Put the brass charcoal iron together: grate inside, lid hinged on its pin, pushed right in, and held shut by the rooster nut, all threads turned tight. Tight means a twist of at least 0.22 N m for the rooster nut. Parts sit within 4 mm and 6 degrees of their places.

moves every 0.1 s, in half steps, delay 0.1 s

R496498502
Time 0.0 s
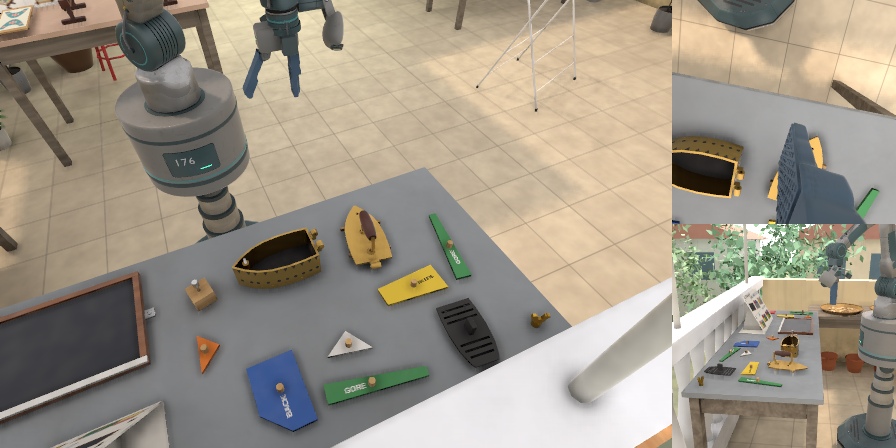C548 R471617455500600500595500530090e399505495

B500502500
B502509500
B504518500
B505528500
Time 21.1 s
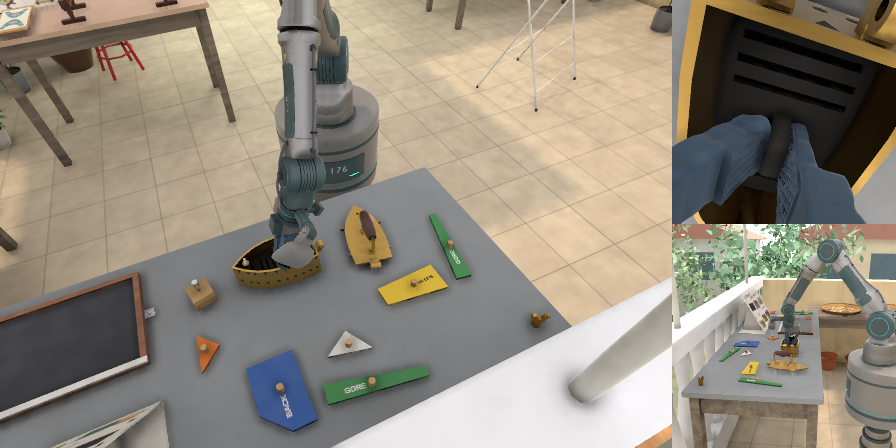C548 R460688389473596489537500407011e484553456

R501502502
R502500504
R502502504
R502502504
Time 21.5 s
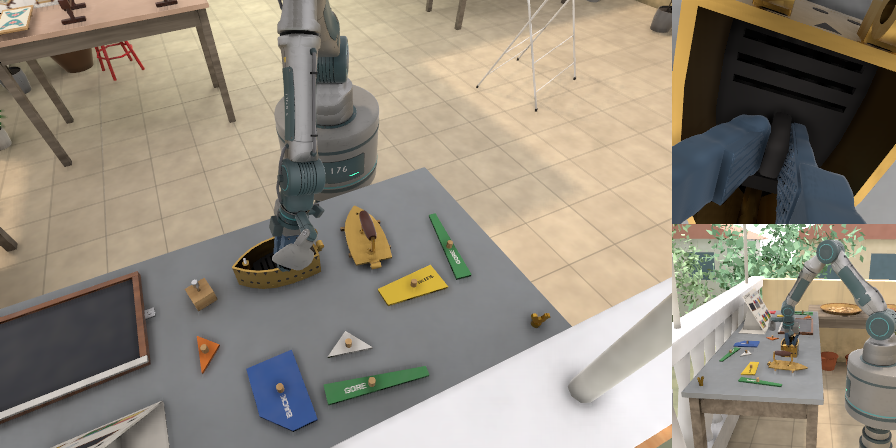C548 R460690389473596489537500407011e484553455

R501502502
R501494502
hold
hold
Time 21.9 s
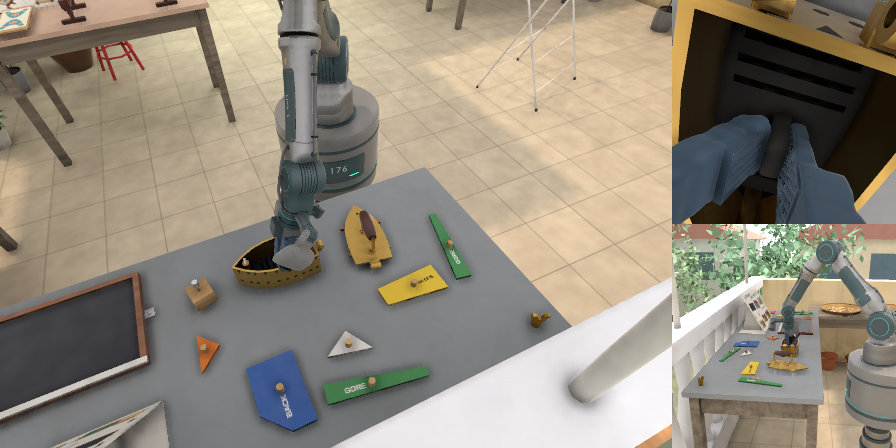C548 R460690389473596489537500407011e484554454

R502496504
hold
hold
R501496502500502500510
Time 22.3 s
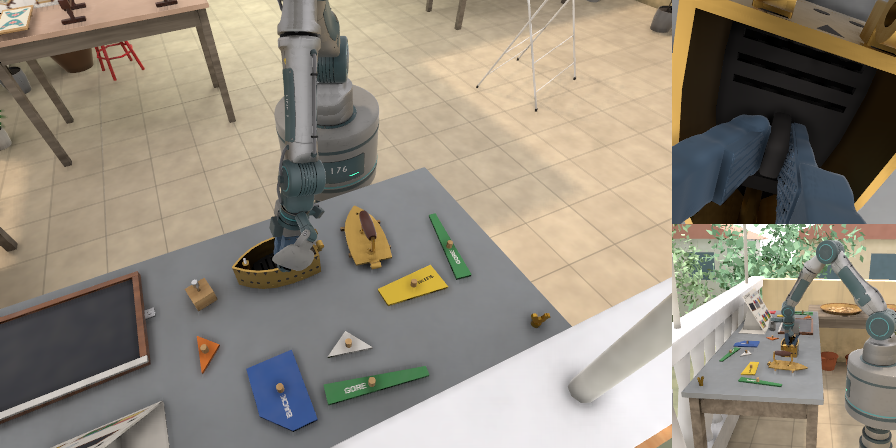C548 R460690389473596489537500407011e484554455

R501496502498502501505
hold
hold
hold
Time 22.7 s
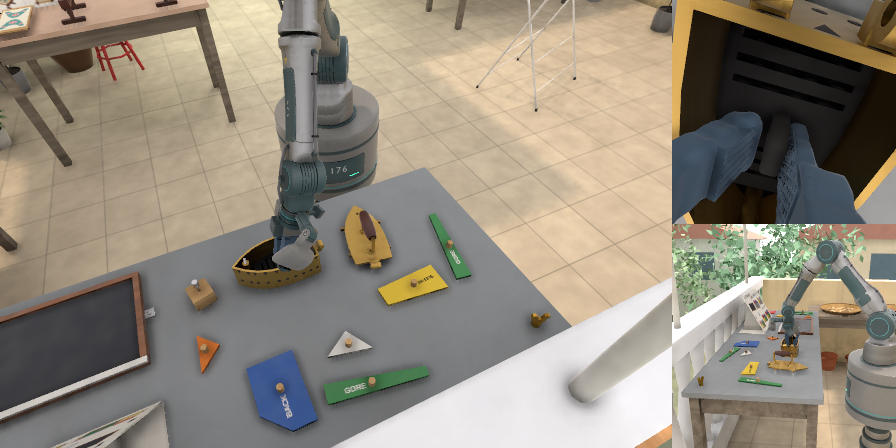C548 R460690389472595488536499407016e484554455

hold
R503492501
R502482499501498497500
R502460499
R503438501
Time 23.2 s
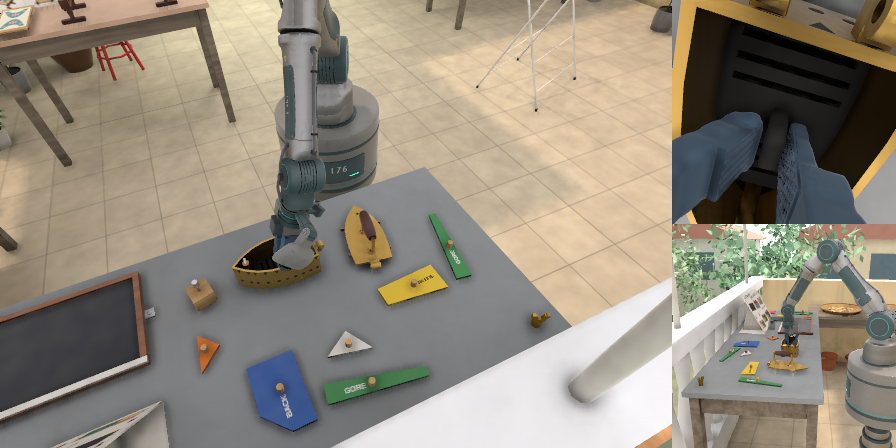C548 R460688388473596489537499407016e484553455

R510420506501496502500
R522416511503488501500
R546426524509468500500
R573442537515450499539
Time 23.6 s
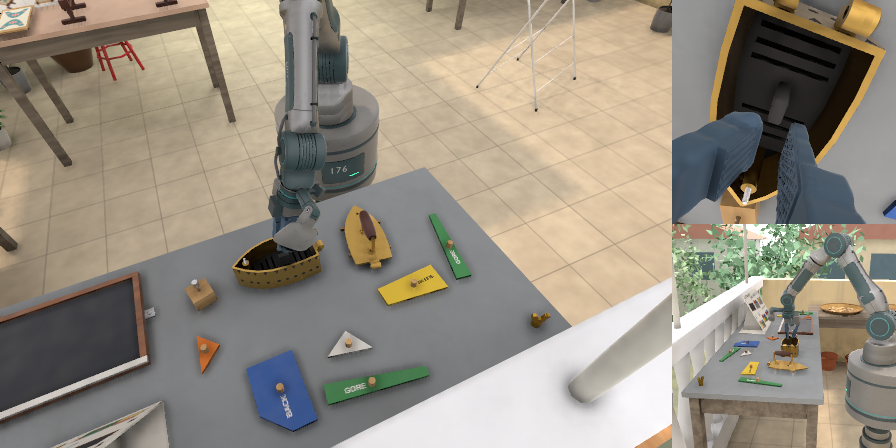C548 R463673390474596488543500410016e485546464

R596456547517434498500
R608466552517424498500
R613478557516420496500
R615488557516420496500
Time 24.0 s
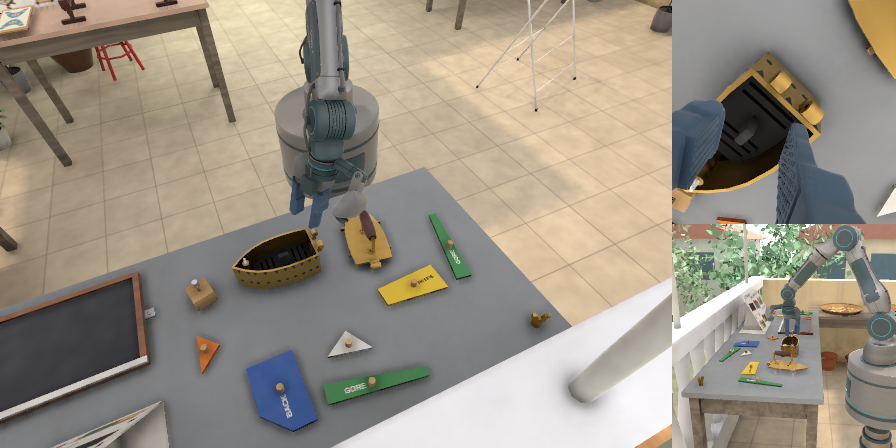C548 R483664399480597488580509440053e491539476

R611496557516422496500
R606502553513424495500
R592510547511434494500
R577514539507444496500
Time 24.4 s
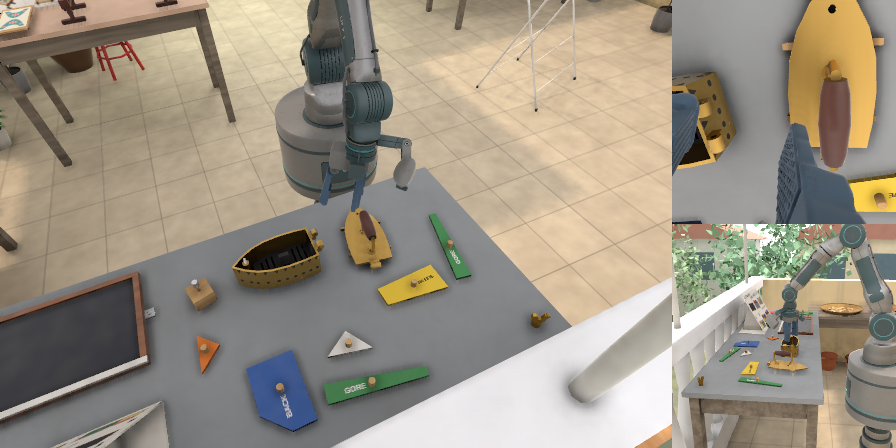C548 R505664409488599488599511491055e498535484

R559516530505458497500
R543514523503470496500
R525510514503482496500
R511504508
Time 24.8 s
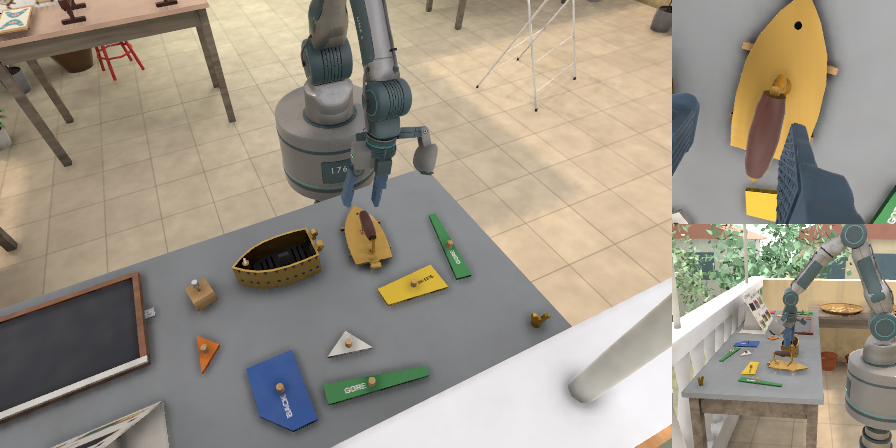C548 R516667415492599488598510519055e501535485

R504500503502496499500
hold
hold
hold
hold
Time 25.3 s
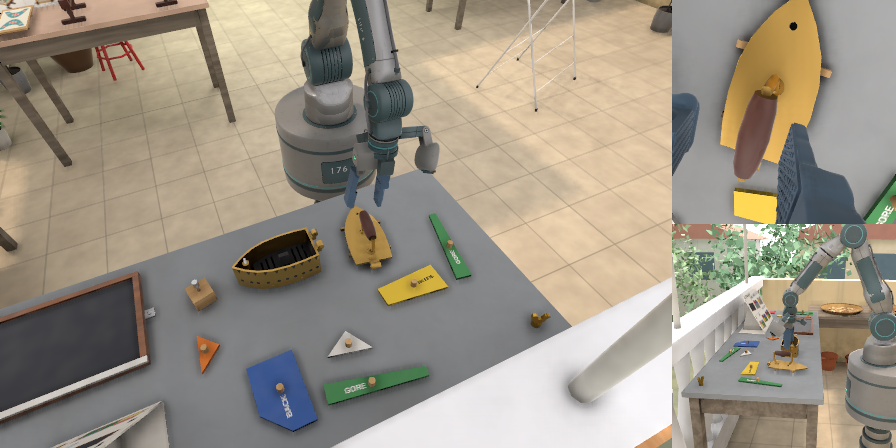C548 R517668415493599489597509522055e502535485

hold
R498498501
R496498502
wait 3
R500508500
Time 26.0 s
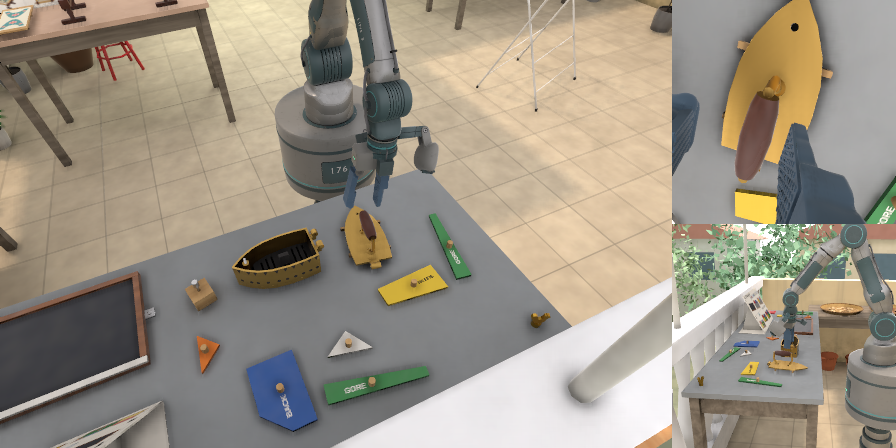C548 R517668415493599489597509522055e502535485

R497518499
R496530497500502500500
R494536497
R494542497
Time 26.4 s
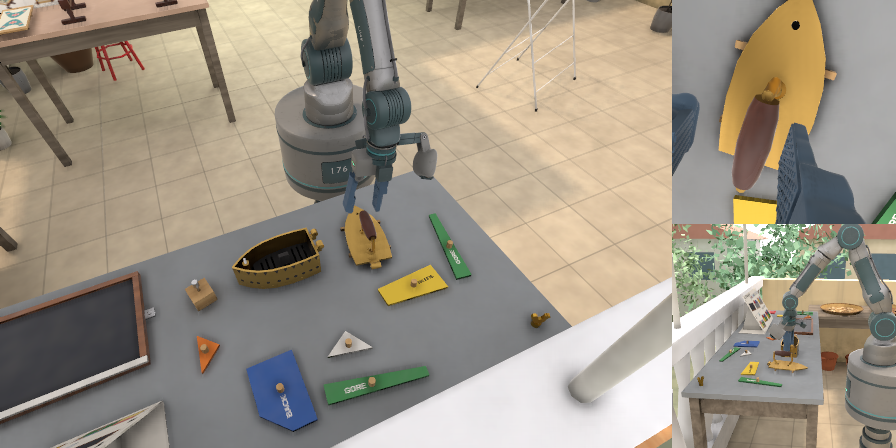C548 R516672414493599490597509521055e502537482

R494542497
R495538496
R495532498
R496526497497502499500
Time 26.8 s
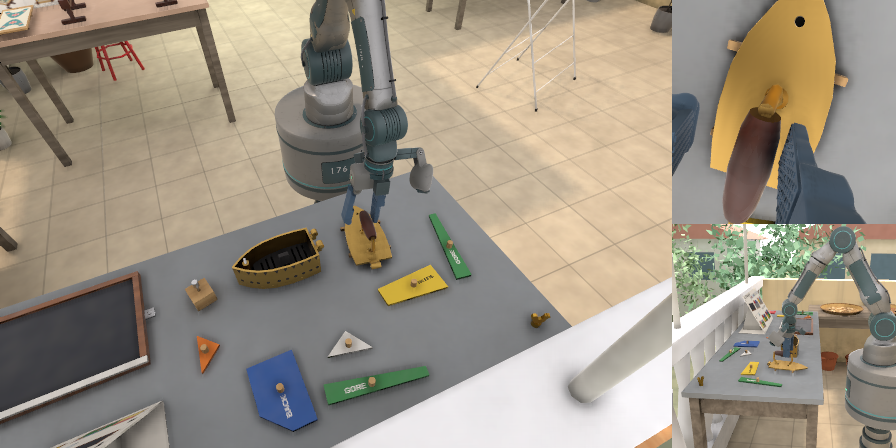C548 R515681413493599490597509521055e504540475

R497520499
R498510501
R499502503500500500500
R499498503
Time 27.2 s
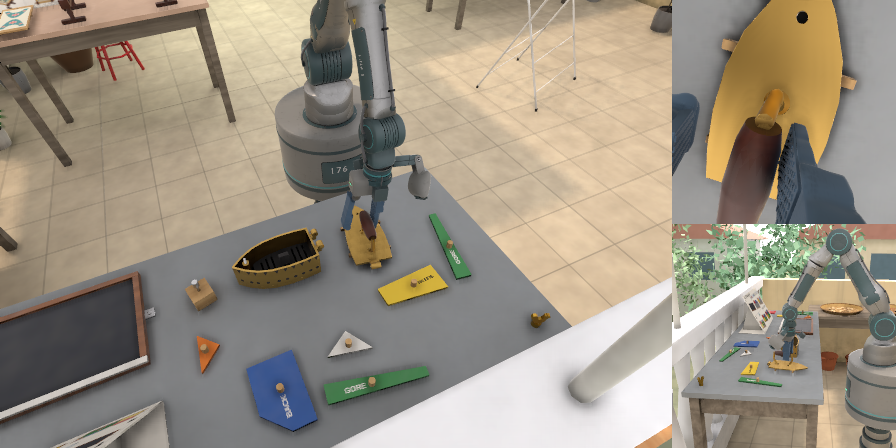C548 R515685413493599489598509520055e505543471

R499498503500500500460
R498498501500500500460
R498498501500500500460
R501498502500500500466
hold
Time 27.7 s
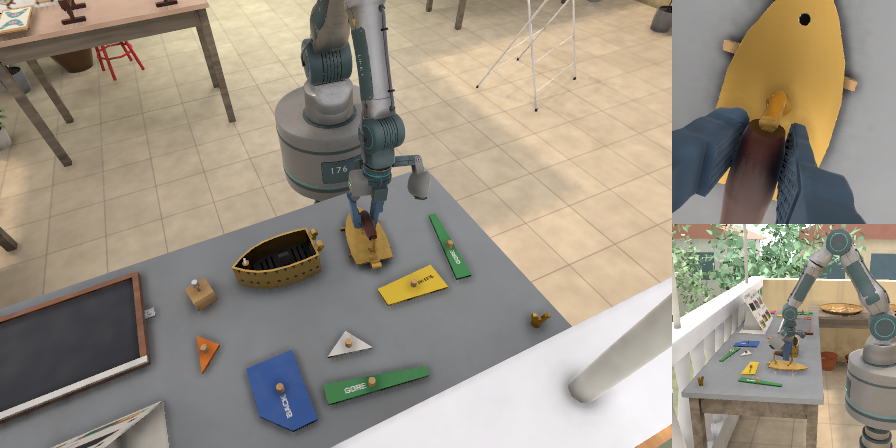C548 R514685413493599489598509520025e505543471

hold
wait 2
R501490502
R501478502
R497452499500494500500
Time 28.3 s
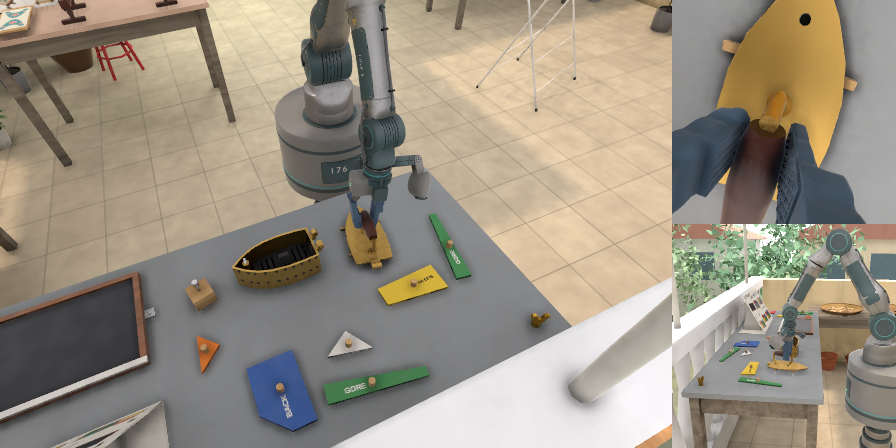C548 R515685413493599489598509520024e505543471

R493428499498488501500
R481406494497472499500
R469402489497454499500
R450408478498442501500
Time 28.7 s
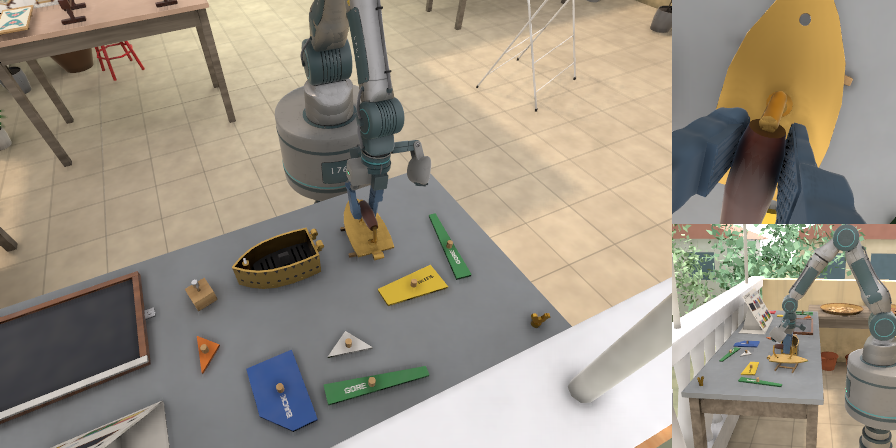C548 R513673412494599489595509530024e501538480

R435424475498438501500
R422438471498438501500
R412450469498438501500
R404460466499438503500
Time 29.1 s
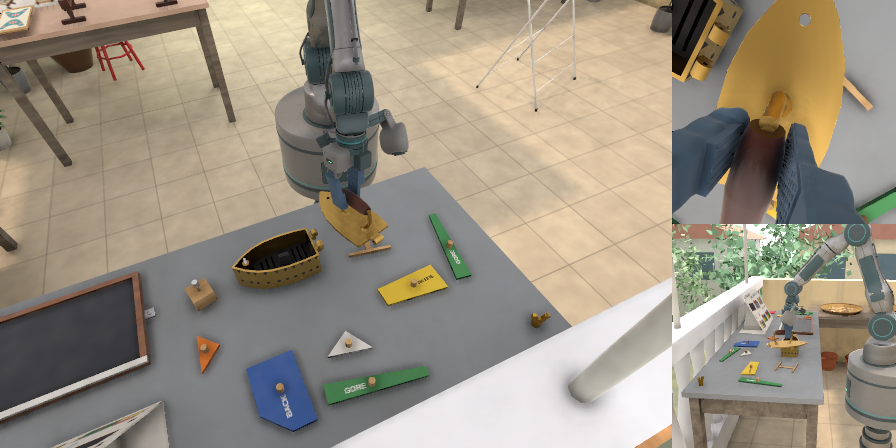C548 R501658408501599488574508567024e493533488

R400468464499438503500
R398476463498436501500
R398482465496432502500
R402496467496430502500
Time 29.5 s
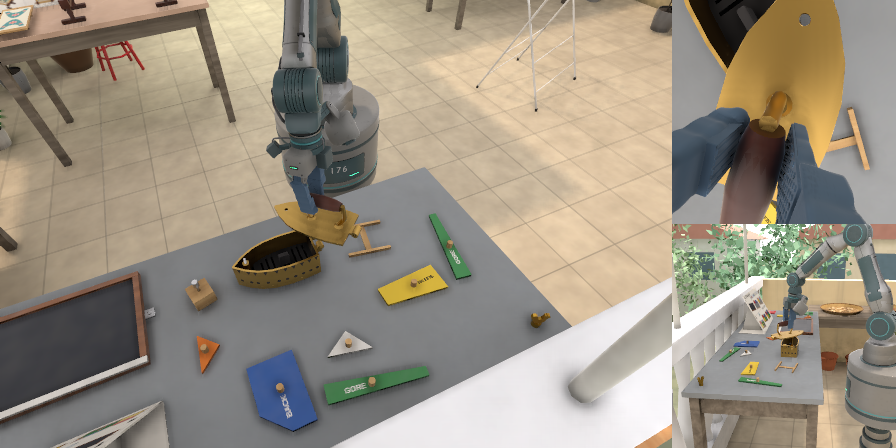C548 R481652400506599489537508593024e486535485

R411510472496430502500
R430526478498436501500
R449534484498444501500
R470534491498458501500
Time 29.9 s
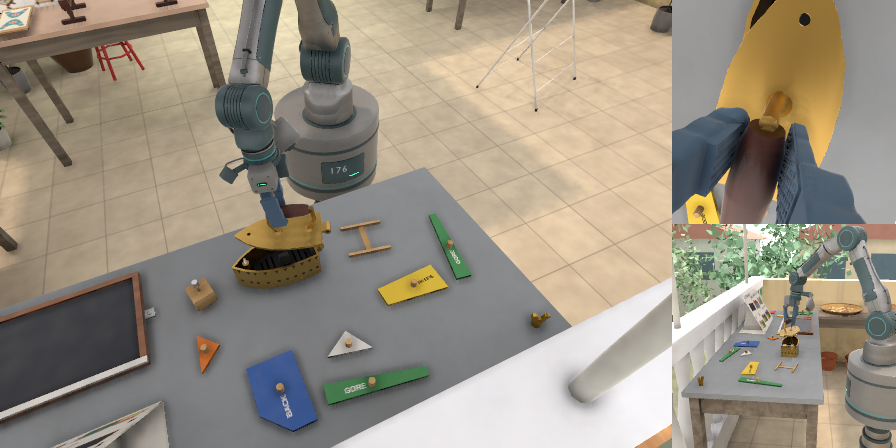C548 R462655394511599493489509599024e477540476

R485528497498470501500
R494514501498482501500
R497504504
hold
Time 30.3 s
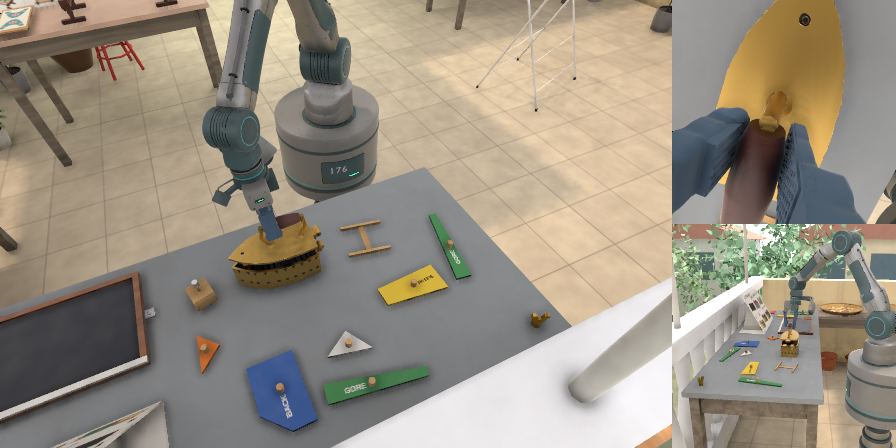C548 R457663392512599495465509593024e473544470

R502494504499500498500
hold
R501492502
hold
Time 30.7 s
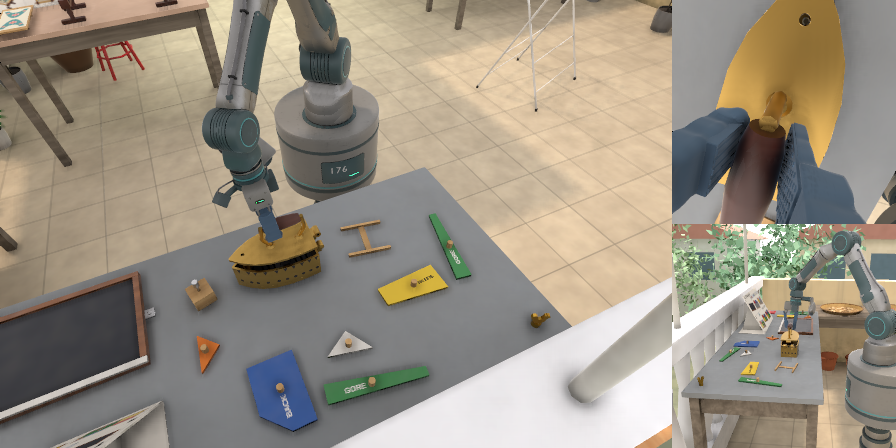C548 R457663392512599495465509593024e473544470

hold
hold
R504492503
hold
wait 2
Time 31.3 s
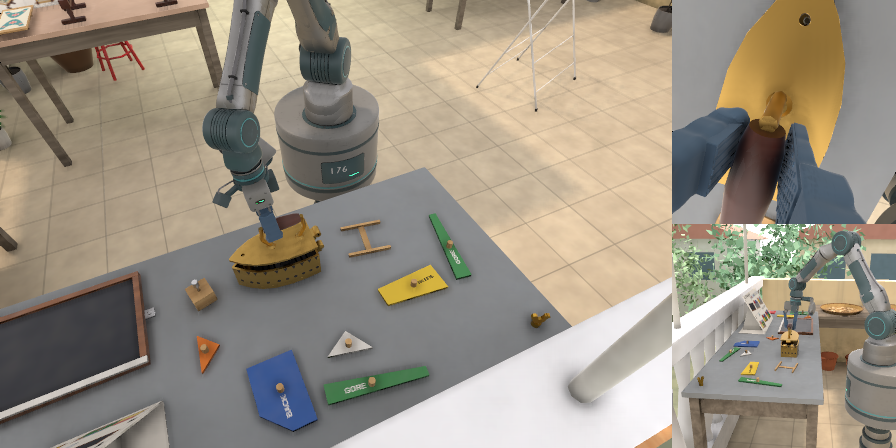C548 R457663392512599495465509593024e473544470

hold
R502496504
R502500504
R502504504
R502504504498500501500
R502504504
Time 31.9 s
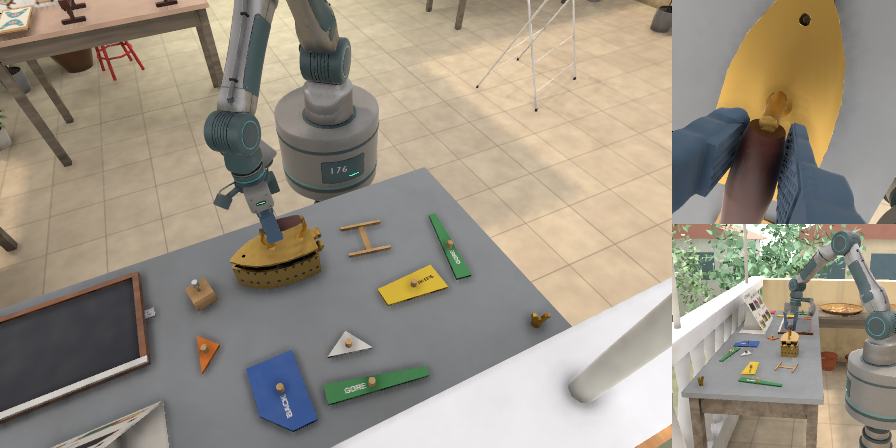C548 R458665392512599495465509593024e473544469

R502502504
R501502502
R501502502
R501504502
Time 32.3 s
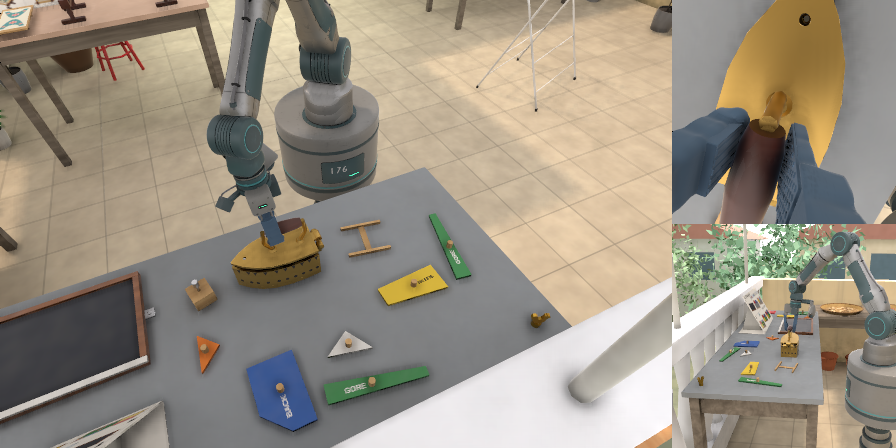C548 R458667393511599494465509593024e473545468

R501502502
R502502504
R502500504
R502500504
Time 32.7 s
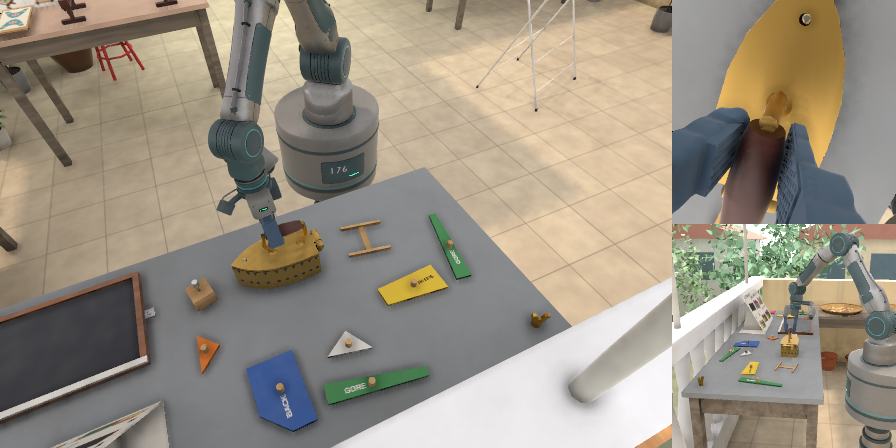C548 R458669393511599494465509593024e473545467

R501498502
hold
R501492502
hold
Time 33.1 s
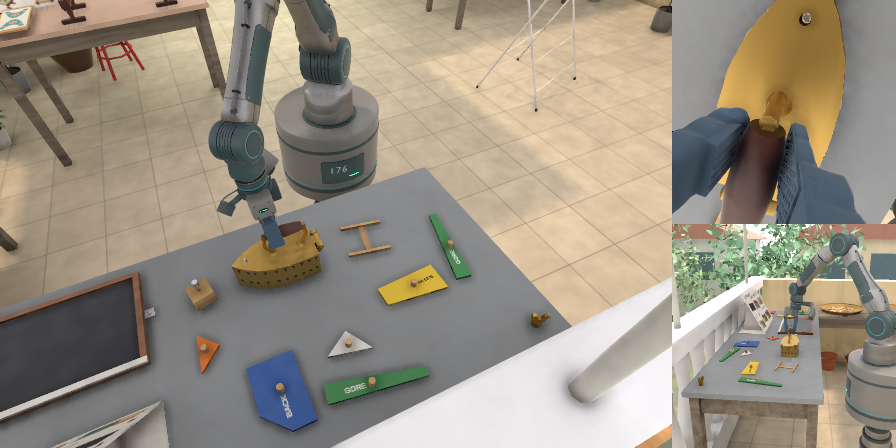C548 R458670393511599494465510593024e473546467

hold
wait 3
R502492504499500498523
R502498504500500500500
hold
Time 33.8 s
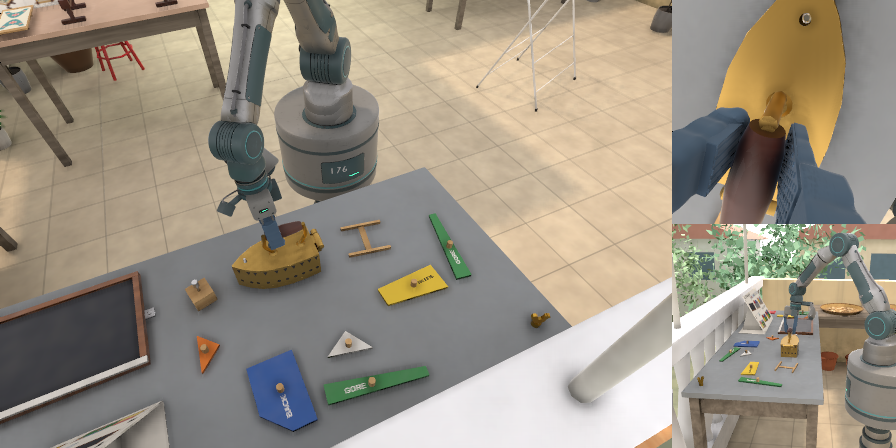C548 R458670393511599494465509593024e473546467

hold
hold
R501498502
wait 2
R498492505
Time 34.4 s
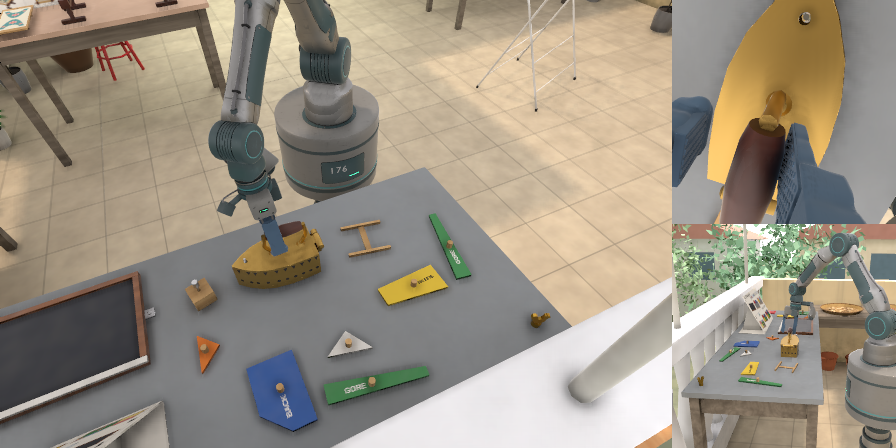C548 R458670393511599494465509593048e473546467

R497482508
R494460510
R493442508500504500500
R491432505497518499500
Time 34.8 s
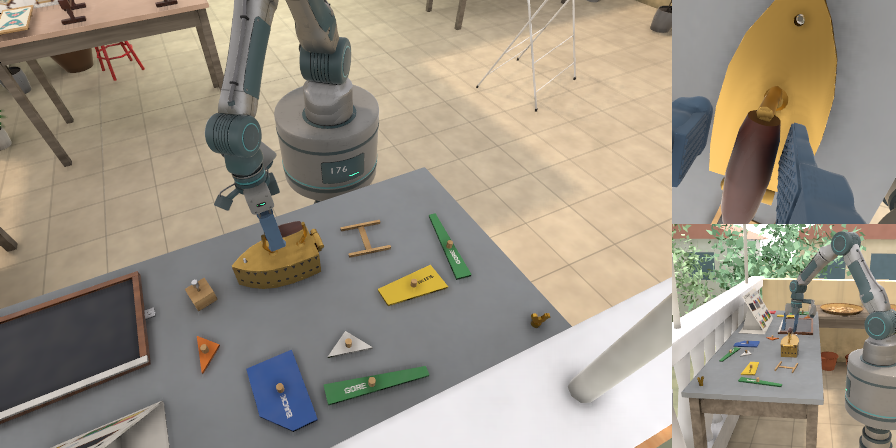C548 R457665394511599494465509593048e473544469

R490436503495536496500
R486454498495558491500
R480474492495574487500
R477488487494580483500
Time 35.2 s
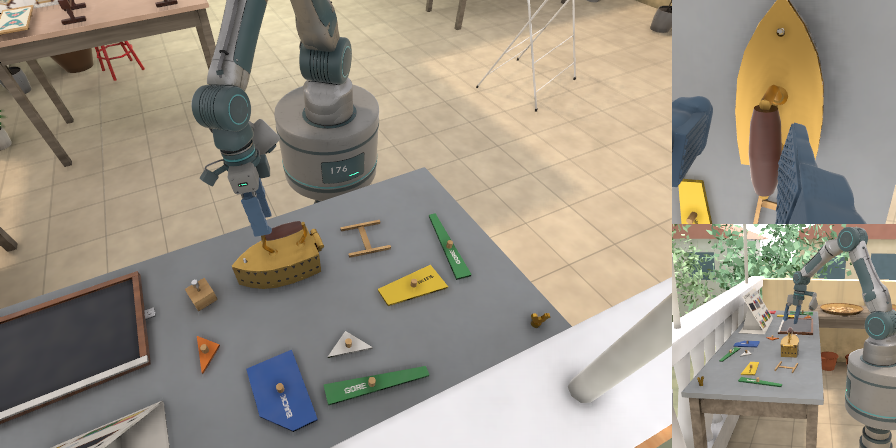C548 R454654394512598488495513599048e474540476

R476492488493582481484
R474494489493582479500
R474496489495580478500
R473498487496578475500
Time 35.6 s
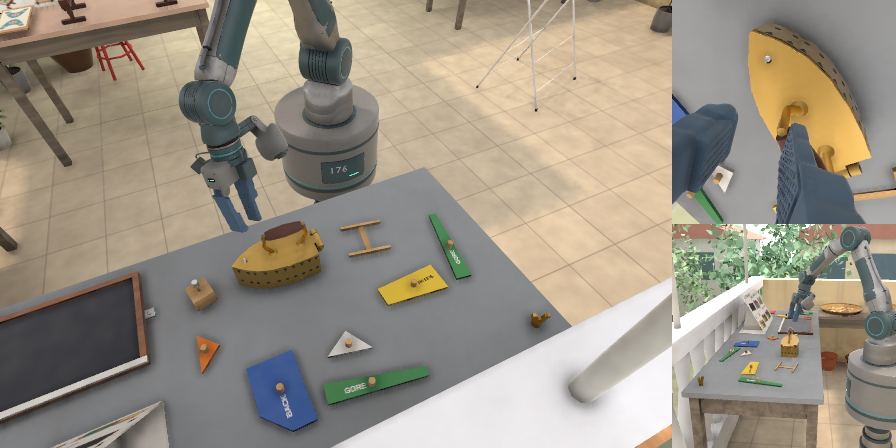C548 R448653390515596475553513584032e471539479

R473500487496578471500
R470500486497578468500
R470500486499576467500
R470498486498576465500
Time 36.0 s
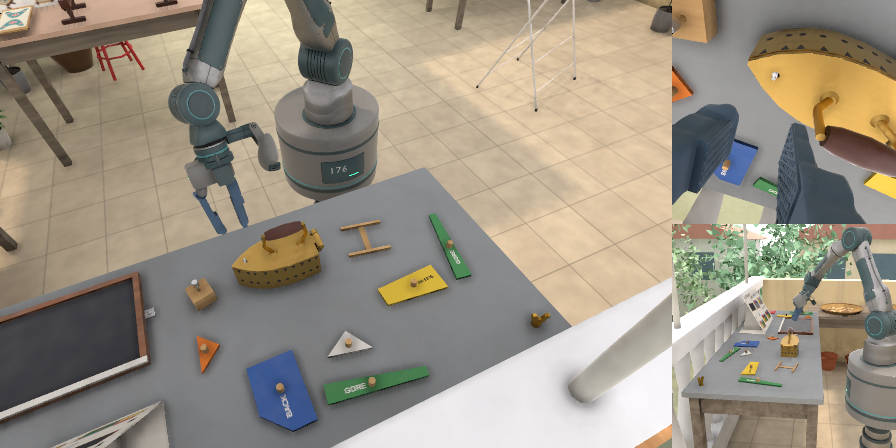C548 R442653387519591464590498543032e467540479

R470498486499574462500
R470500486498574461500
R470502486499572458500
R471502488499570455500
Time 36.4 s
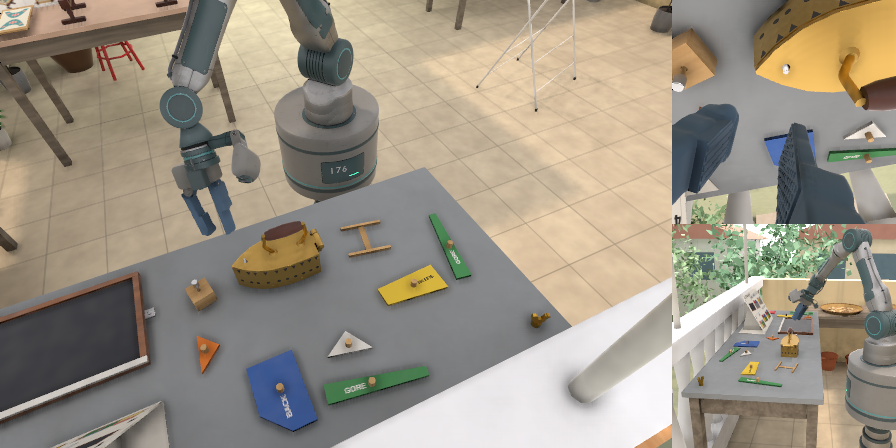C548 R436654384521586453596472491032e463541479

R469500487501568454500
R469500487502568452500
R470502486501566450500
R470504486502564447500
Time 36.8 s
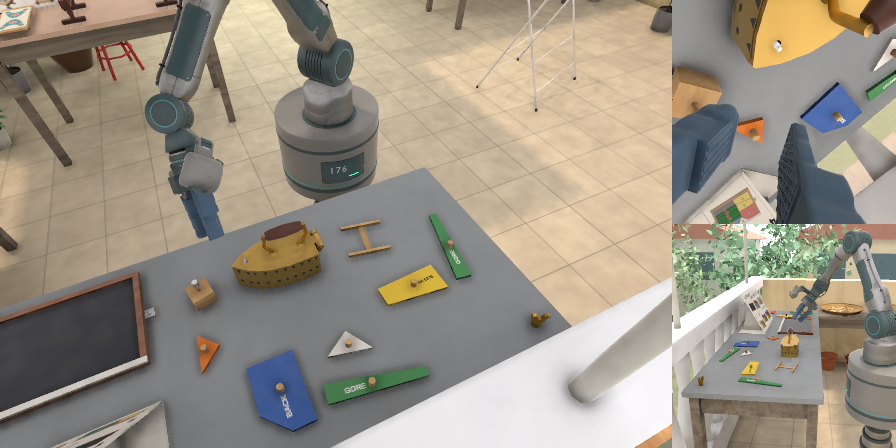C548 R429655381524578443565444450032e458544477

R470504486504564446500
R470504486503562445500
R471504488502560443500
R471506488503558440500
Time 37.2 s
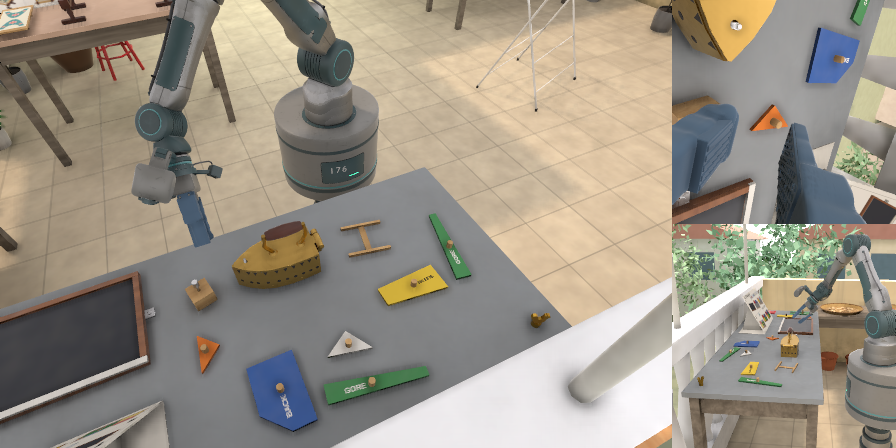C548 R423656377525570433512429430032e452547475

R471508488505556439500
R471510488505552436500
R472512490504550435500
R474516489505550432500
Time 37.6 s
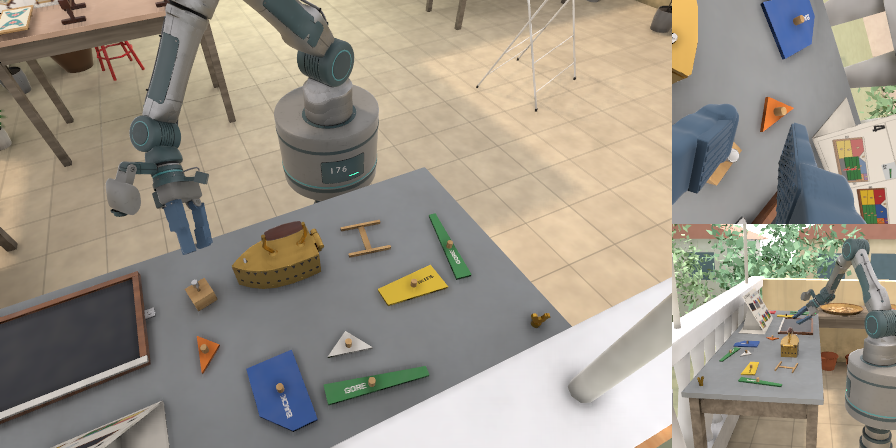C548 R416658375527560425454440435032e446552473

R476518488505548432500
R477524490506544434500
R480528492505538436500
R487528496505530448500
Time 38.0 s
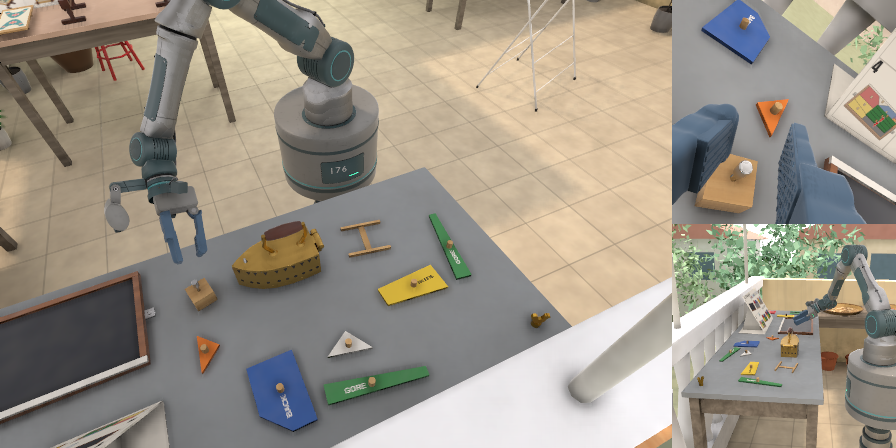C548 R411663372528550418414475455032e438559470

R492524497502522461500
R498514501501514477500
R501508502501506488500
hold
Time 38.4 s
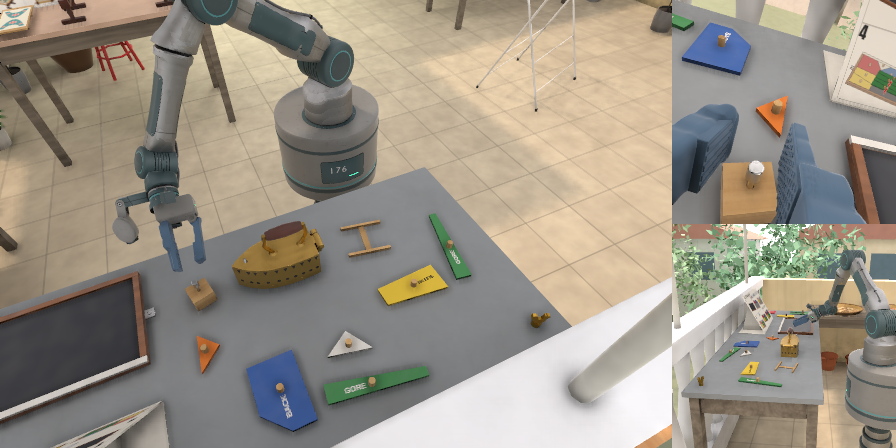C548 R409668371528544415405499468032e433565467

hold
R501498502500500500500
hold
hold
R504506498
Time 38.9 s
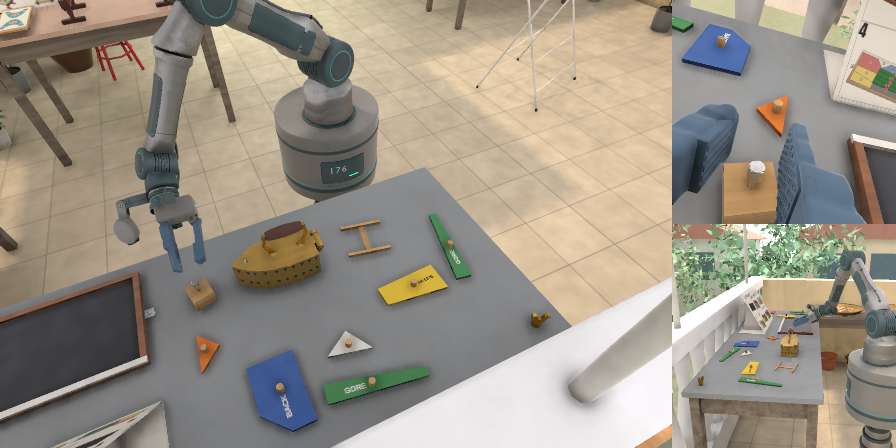C548 R409669371529544415405500468032e433566467

R506518495
R510532488
R511536486
R511538486
